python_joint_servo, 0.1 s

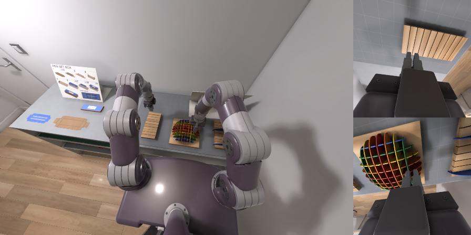R joints -18 38 29 92 1 20 18, 428 -69 116, 0 0 -100, -2 -100 0, 9. L joints 11 49 24 68 -1 39 -101, 535 286 136, 1 1 -100, -100 1 -1, 8. Torso joints 883. Base. Camera 13 11 866, 54 8 -84, 15 -99 0
right.servo_j([-0.314, 0.660, 0.512, 1.611, 0.011, 0.357, 0.319])
right.gripper.move(0.009)
left.servo_j([0.198, 0.851, 0.411, 1.185, -0.014, 0.685, -1.764])
left.gripper.move(0.008)
torso.move(0.883)
base.move(0.000, 0.000, 0.000)

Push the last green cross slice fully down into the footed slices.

right.servo_j([-0.310, 0.681, 0.517, 1.598, 0.008, 0.344, 0.317])
left.gripper.move(0.009)
